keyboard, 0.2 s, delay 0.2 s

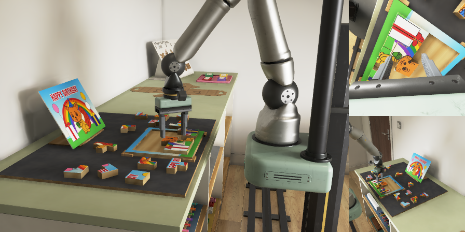R -2 373 1156, 0 100 1, -92 1 -39, 63. Camera 1242, 0 26 96, 100 0 0

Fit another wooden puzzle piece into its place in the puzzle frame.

> a26 f2 s43 q16
